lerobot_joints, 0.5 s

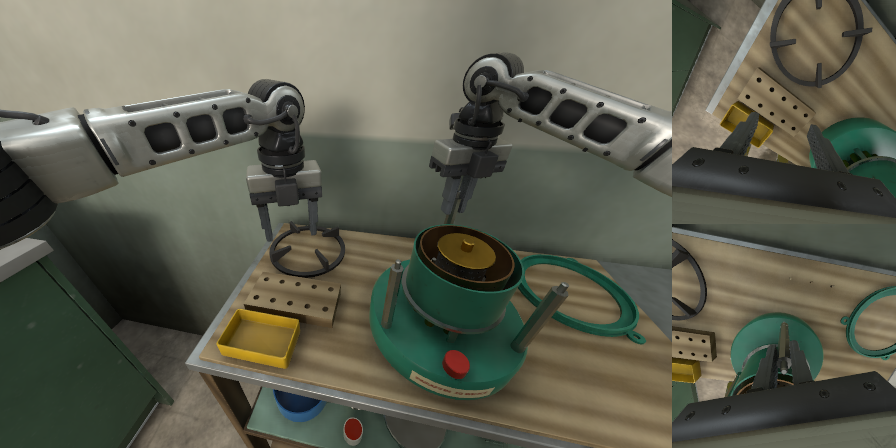R joints 96 51 -80 84 -88 105 -147, 495 -301 212, 0 -1 -100, 3 -100 1, 17. L joints 99 7 -91 66 -81 94 -117, 507 4 183, 0 0 -100, 7 -100 0, 68. Torso joints 389. Base. Camera 127 -15 459, 81 -14 -58, -17 -99 0
{"right_j1.pos": 95.5, "right_j2.pos": 50.5, "right_j3.pos": -79.7, "right_j4.pos": 84.0, "right_j5.pos": -88.3, "right_j6.pos": 104.9, "right_j7.pos": -147.4, "right_grip.pos": 16, "left_j1.pos": 99.4, "left_j2.pos": 7.4, "left_j3.pos": -91.3, "left_j4.pos": 66.4, "left_j5.pos": -81.4, "left_j6.pos": 93.8, "left_j7.pos": -116.9, "left_grip.pos": 62, "t1.pos": 388.8, "forward.pos": 0.0, "left.pos": 0.0, "turn_left.pos": 0.0}

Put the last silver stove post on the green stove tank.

{"right_j1.pos": 92.6, "right_j2.pos": 51.7, "right_j3.pos": -80.2, "right_j4.pos": 85.4, "right_j5.pos": -89.3, "right_j6.pos": 101.6, "right_j7.pos": -147.5, "right_grip.pos": 9, "left_j1.pos": 99.4, "left_j2.pos": 7.4, "left_j3.pos": -91.3, "left_j4.pos": 66.4, "left_j5.pos": -81.4, "left_j6.pos": 93.8, "left_j7.pos": -116.9, "left_grip.pos": 63, "t1.pos": 388.8, "forward.pos": 0.0, "left.pos": 0.0, "turn_left.pos": 0.0}
